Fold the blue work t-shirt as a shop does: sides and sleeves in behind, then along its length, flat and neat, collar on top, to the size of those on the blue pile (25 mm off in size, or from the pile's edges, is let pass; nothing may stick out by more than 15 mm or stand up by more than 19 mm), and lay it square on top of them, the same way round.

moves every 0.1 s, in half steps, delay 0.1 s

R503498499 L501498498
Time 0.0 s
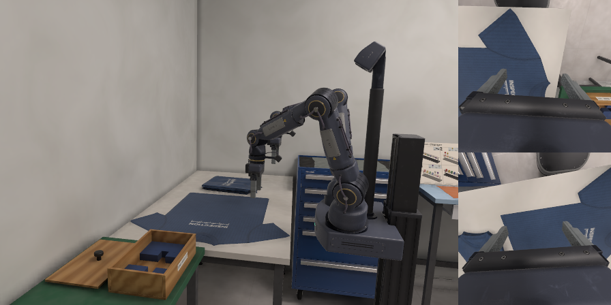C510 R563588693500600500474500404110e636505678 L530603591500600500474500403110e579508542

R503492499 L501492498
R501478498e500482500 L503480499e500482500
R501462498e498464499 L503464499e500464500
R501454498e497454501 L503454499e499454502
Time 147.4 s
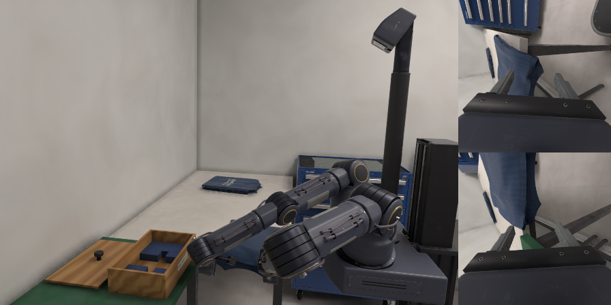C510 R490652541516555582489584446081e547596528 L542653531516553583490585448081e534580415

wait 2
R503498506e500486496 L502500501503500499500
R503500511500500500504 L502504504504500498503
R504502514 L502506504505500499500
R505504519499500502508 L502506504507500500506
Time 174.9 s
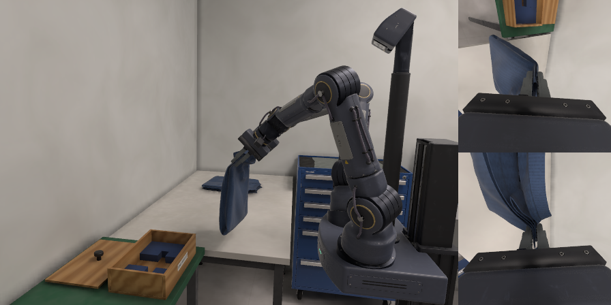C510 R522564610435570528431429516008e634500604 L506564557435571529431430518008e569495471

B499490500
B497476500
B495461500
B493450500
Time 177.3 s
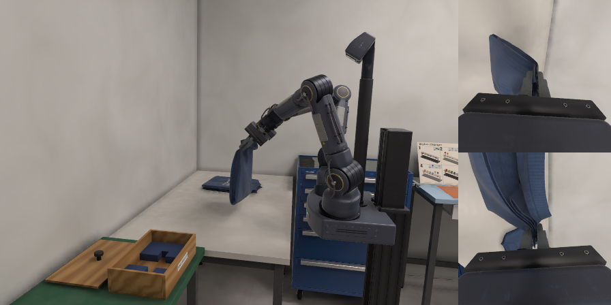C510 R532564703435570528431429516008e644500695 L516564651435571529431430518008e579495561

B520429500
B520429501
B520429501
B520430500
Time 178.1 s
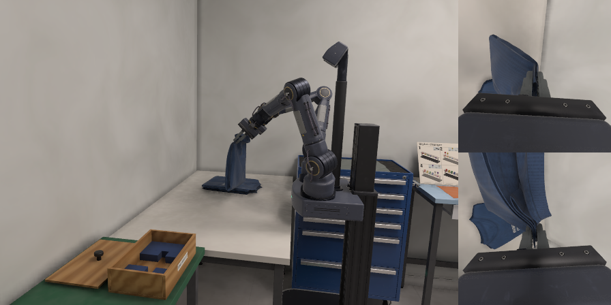C510 R526564763435570528431430516008e639500755 L510564710435571528431430518008e574495621

B514451500
B512457500
B510465500
B508473500
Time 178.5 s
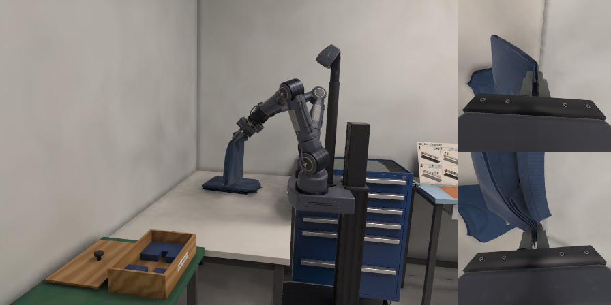C510 R524564783435570528431430516008e637500776 L508564730435571528431430518008e572495642

B506481500
B503488500
hold
L504498498
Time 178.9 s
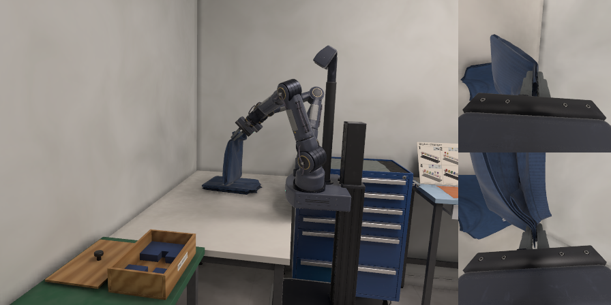C510 R523564790435570528431430516008e636500785 L507564737435571528431430518008e571495651

hold
hold
hold
hold
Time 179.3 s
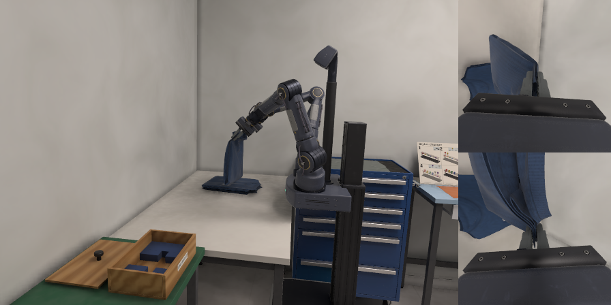C510 R523564790435570528431429516008e636500785 L508564737435571528431430518008e571495651

hold
hold
hold
hold
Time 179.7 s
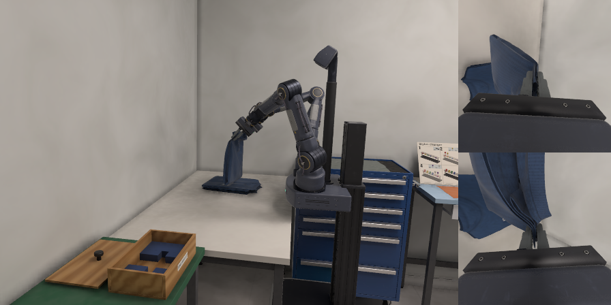C510 R523564790435570528431429516008e636500785 L508564737435571528431430518008e571495651

hold
hold
hold
hold
hold
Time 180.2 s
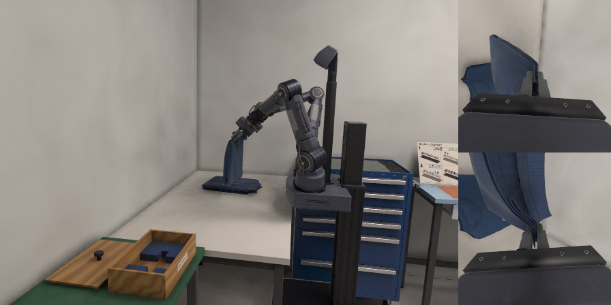C510 R523564790435570528431429516008e636500785 L508564737435571528431430518008e571495651

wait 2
R500498504 L498498503501500503500
R496498511501500503500 L496498511
R492500518501500505500 L492498518501502505500
R489500523500500507500 L489498523502502508500
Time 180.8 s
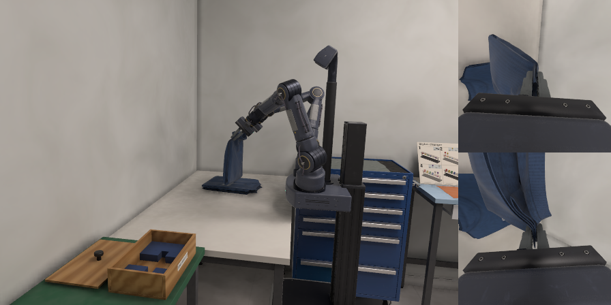C510 R523564791434570528431429516008e636500785 L507564738435570528431429517008e571496652

R486498531502500508500 L486498529501500510500
R483498537502500508500 L483498534501500510500
R480500539504500509500 L478500538503500511500
R475500543503500511500 L474500545505502512500
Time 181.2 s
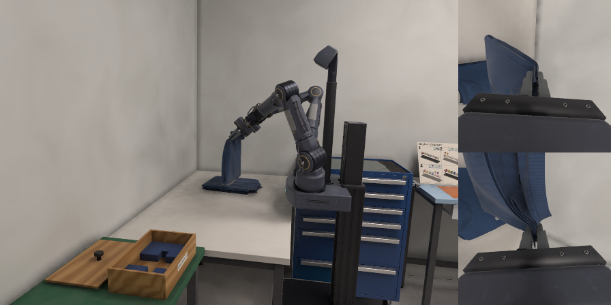C510 R520564797431566529435426515008e634499783 L504564744431567529435426517008e569497658

R472498544504500514500 L472500544505502512500
R472500544504500514500 L472500544504500514500
R472500544505500512500 L471500546504500514500
R472500544503502511500 L470500543504500514500
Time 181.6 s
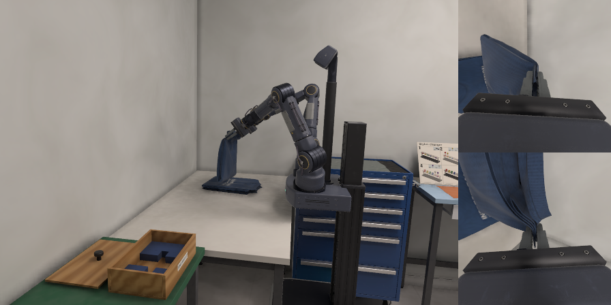C510 R514565807426560530441420513008e627496778 L498565754427560531441421515008e566500667

R469500545504502514500 L469500542505502515500
R468500544504500514500 L469500542505502515500
R467500541504500514500e440500488 L467502541504500514500
R468502544504500514500 L467502541504500514500
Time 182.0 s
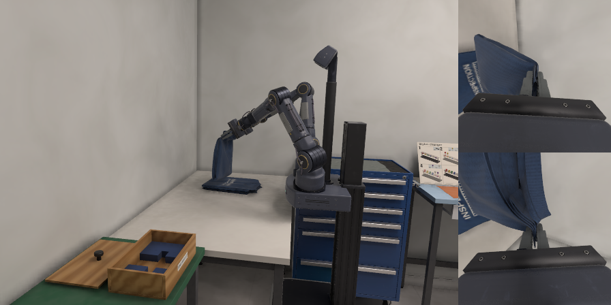C510 R507565816421553532448415511008e615493772 L491566763422553533449415513008e563504677

R465504540505500515500 L465506540505500515500
R466508538506500513500 L465506537505502515500
R466510535505500512500 L466510535505502515500
R467512536504502514500 L466512535505500515500
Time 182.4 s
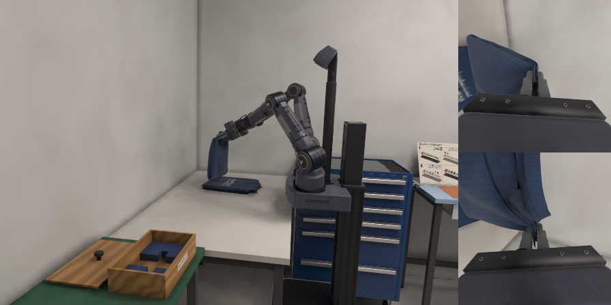C510 R500567825417544533456411509008e601495770 L484567772417545534456411511008e561510686

R467514534504502514500 L467516534505500515500
R467516534504500514500 L465516533504500514500
R467514529504500514500 L467514529505500512500
R472514525505500512500 L472514525505500512500
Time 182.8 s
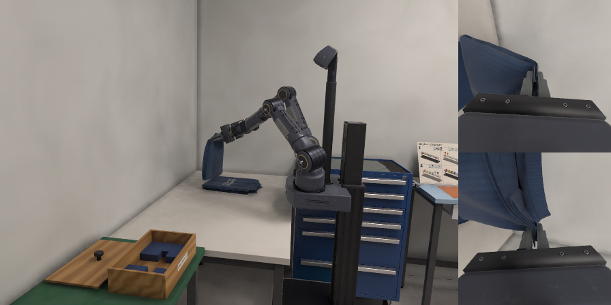C510 R492571833413536535464407507008e587500770 L476571780414536536465407509008e559517695

R477510519504500509500e449528500 L477512519503500511500
R482508515502500508500 L482510515502500508500
R487506511503502506500 L485506510503500506500
R489506507501500505500 L489504507503500506500
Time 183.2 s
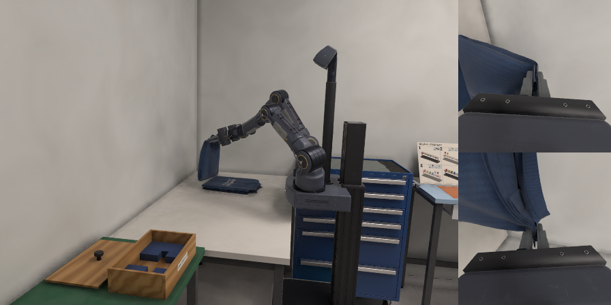C510 R487574838411530535470405505008e577505770 L470574785412530536470405507008e557524700

R494502503502500504500 L494500503
L500498500
hold
hold
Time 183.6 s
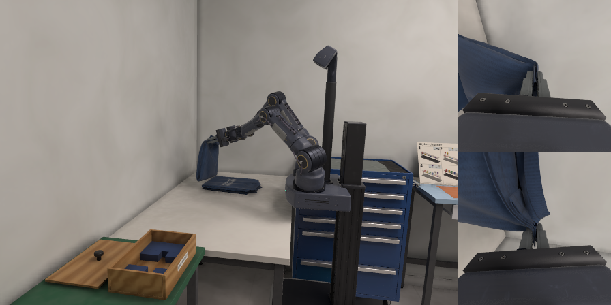C510 R485575839411527536472404504008e574507771 L468575786411527536473404506008e556527702

hold
hold
R502494497 L502496497
L500496496
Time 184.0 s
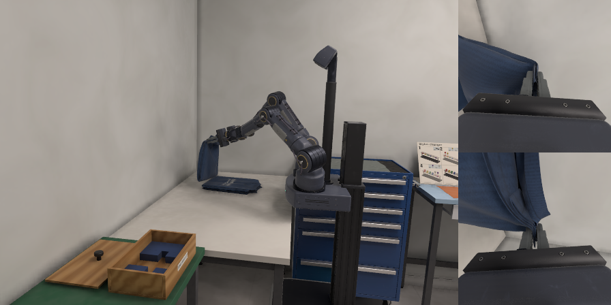C510 R485575839411527536472404504008e574507771 L469575786411527536473404506008e556527702

hold
hold
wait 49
R500500500500498500500 L505500499
R499506502498496499500 L507506500500496500500
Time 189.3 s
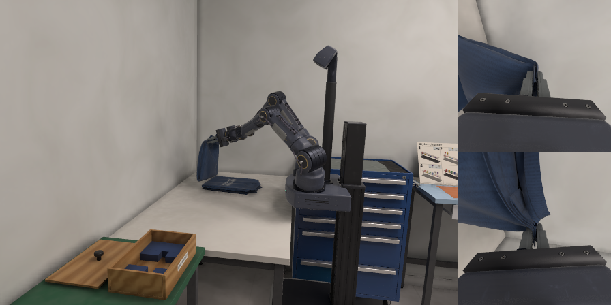C510 R485574839411527536472404504008e574507771 L468575786411527536473404506008e556527702

R500512504498494499500 L511512502500494500500
R501514503500494500500 L512514500500494500500
R504518500501494498500 L514518496500494500500
R508522498 L515522495
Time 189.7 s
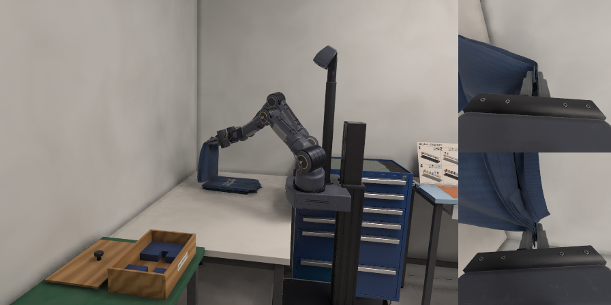C510 R484577840410528533471404504008e573509773 L470577787410528534472404505008e557528704

R516522493499498497500 L519524495499498497500
R522522490499500497500 L525522493
R532520489498500496500 L530520488499500497500
R538522487499502495500e500498496 L533522487500502496500
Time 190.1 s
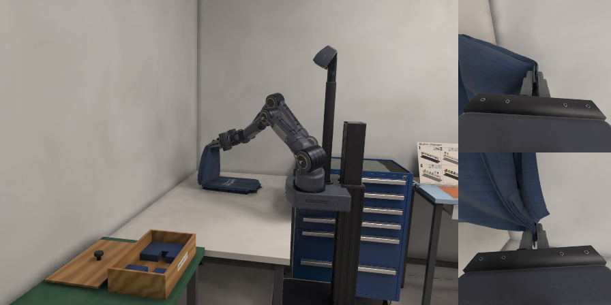C510 R487582839410530531469405503008e572510775 L473582786410530532470405505008e558528705

R538522487 L533522487499502495500
R537524484500502496500 L533522487499502495500
R536524486499502495500 L533524487
R536524486499502495500 L533526487499502495500
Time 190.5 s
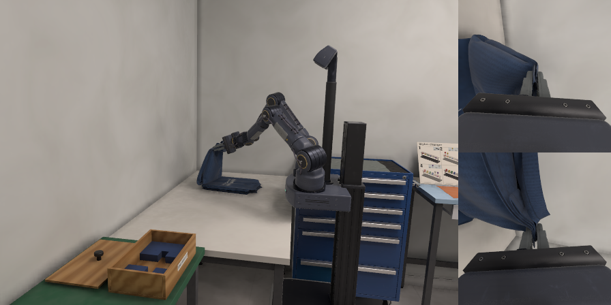C510 R494587837411533532466406504008e573509774 L480587784412534533466406506008e560526704

R535526488499502495500 L532526489499502495500
R535526488497502494500 L530526488499500495500
R532526489498500492500e497502498 L530526488499500495500
R533526487500500493500 L530526488498502492500
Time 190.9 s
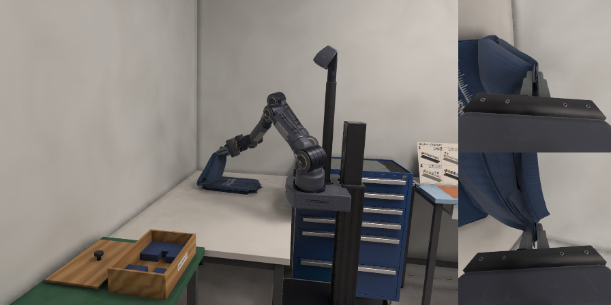C510 R501593835413538533462408506008e574508774 L486593782413538533463407508008e562524704

R531526486499500495500 L530526488498502492500
R533528487499502495500 L530528488499500495500
R535528488497502494500 L532530489499500495500
R535528488497502494500 L533530487499502495500
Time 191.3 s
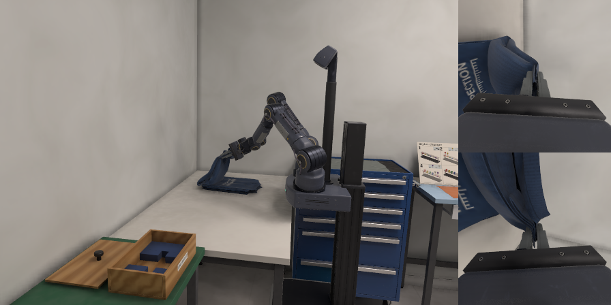C510 R507599833415542532458410508008e574508774 L492599780416542533458410509008e562523704

R533526487499502495500 L531526486499502495500e497500498
R533528487500500493500 L530528488499502495500
R533528487500500493500e486510501 L530528488497500494500
R532528489499502495500 L532528489499500495500
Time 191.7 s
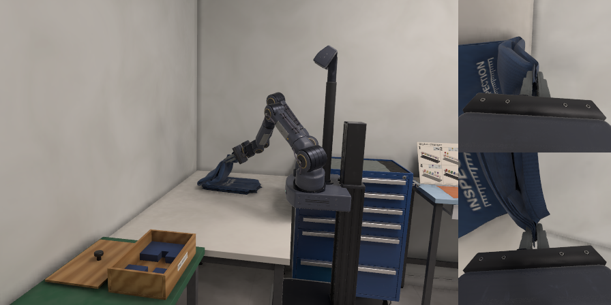C510 R514605831418547533454412509008e573509775 L498605778418546534455412511008e563523704

R530526488498502496500 L529526489499500495500
R529524489498500496500 L528526488499502495500
R527522490499500495500 L525522489
R522520490 L522518490499500497500
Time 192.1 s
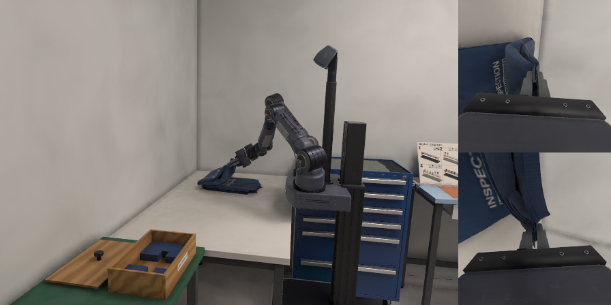C510 R520611829420550533451414511008e571511776 L504611776420550533451414512008e563524705

R519516490499500497500 L518516492499500497500
R518514492499500497500 L517514494498500496500
R516510493 L515512495
R510508494 L512508495
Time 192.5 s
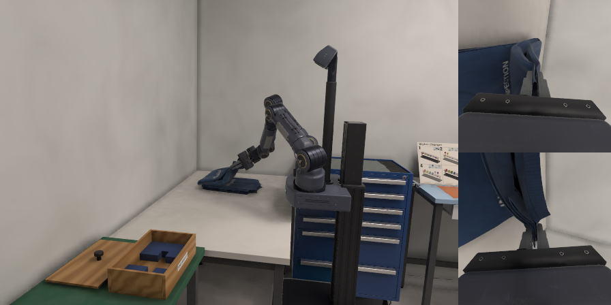C510 R524615828421552532449415511008e570513777 L508615775421552533449415513008e564524706

R506504497
hold
hold
L502498497501500498500
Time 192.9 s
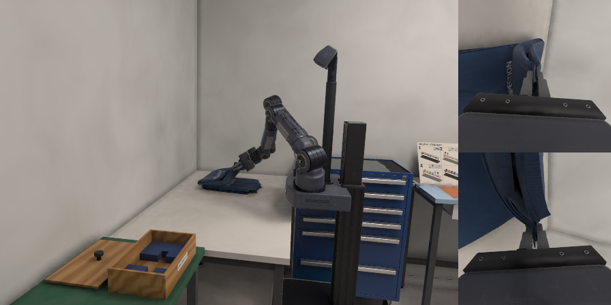C510 R526617827421552532448415511008e569514778 L509616774421552533449415513008e564525706

hold
hold
L501498498
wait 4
R505500496 L505500496
R507502495e493504496 L507504495
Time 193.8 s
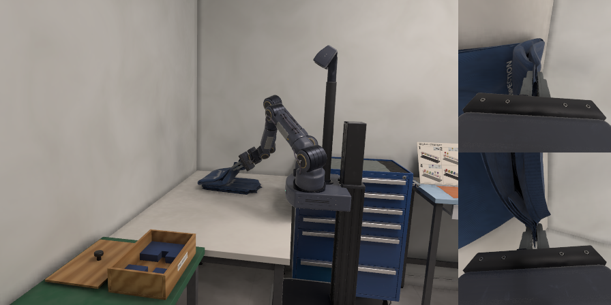C510 R526616827421552532448415511008e569513778 L509616774422553533448415513008e564524706

R510506494499502497500 L510508494
R512508495 L512510495
R515512495 L513510494
R517514494 L517514491498500499500
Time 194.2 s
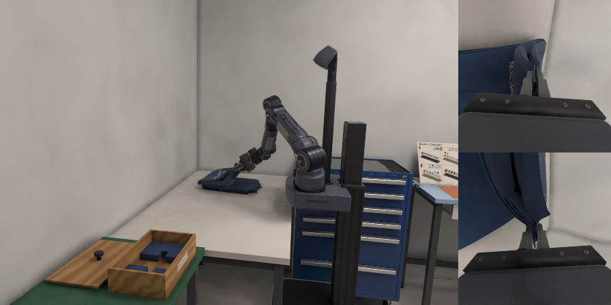C510 R527618827422553533447416512008e568514777 L511618774422553533448415513008e564525707

R519518490 L519518490499500497500
R519518490498498499500 L519518490
R521520491499500497500 L521520491
R523520492499500497500 L522520490499500497500
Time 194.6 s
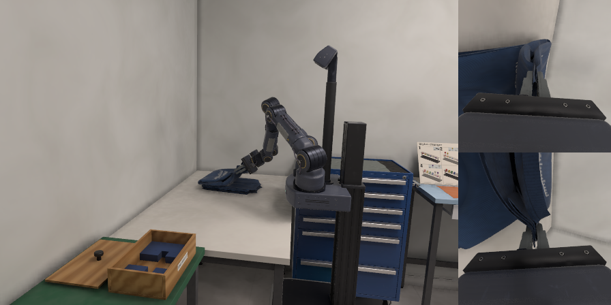C510 R530622826422554532447416512008e566517779 L514622773422554533447416513008e565526708

R524520491e483522509 L522522490
R523520492499500497500 L522520490499500497500
R521520491 L522522490
R521520491 L522520490499500497500
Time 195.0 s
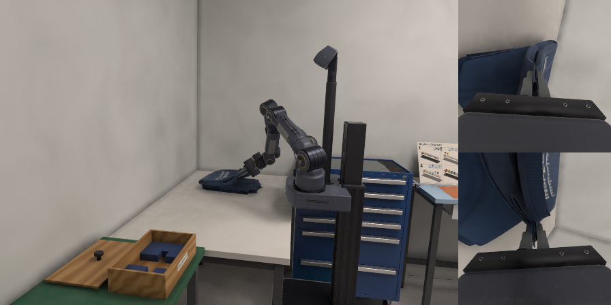C510 R535626824423555532446417512008e563521781 L518626771423555533446417513008e566528710

R521522491499500497500 L521522491
R521522491 L521520491499502497500
R521522491499500497500 L521522491
R521520491 L519520490499500497500
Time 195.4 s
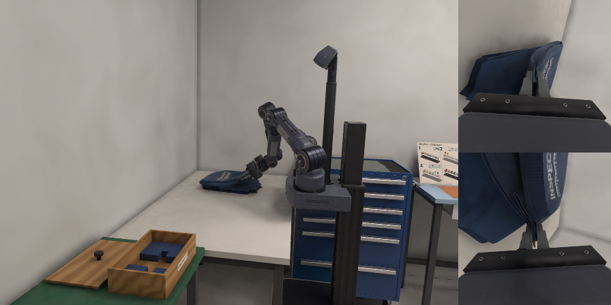C510 R539631823424556532444418513008e561525784 L522631770424556533445418514008e567530712

R518518492499500497500 L517520491
R518516492e485522505 L517518491499500497500
R516514493e487520506 L516514493499500497500
R512512495 L513510494
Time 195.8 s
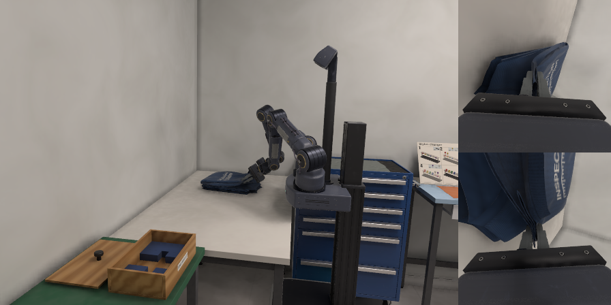C510 R542635822425558532443419513008e559530786 L526635768425557532444418514008e567532713

R509510496499500497500 L510510494
R507506495 L507508495
hold
hold
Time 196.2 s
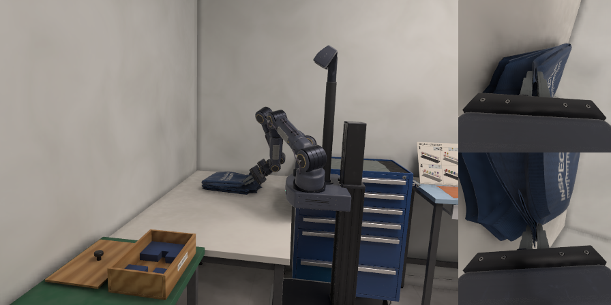C510 R544638821425559531442419513008e558533788 L528638768425558532443419515008e567533715

hold
L503498499499500497500
hold
hold
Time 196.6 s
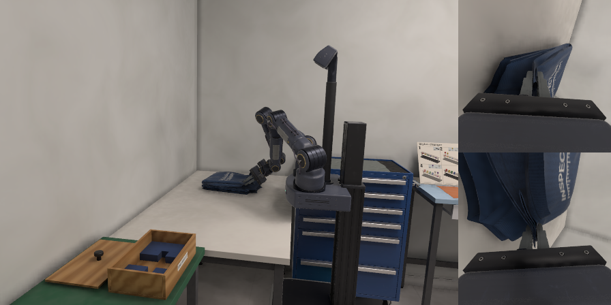C510 R544638821425559531442419513008e558533788 L528638768426559532443419515008e567533715

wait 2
R504500498 L502500497
R505500499 L505502496
R508502498 L506502497
R509502496 L508502498
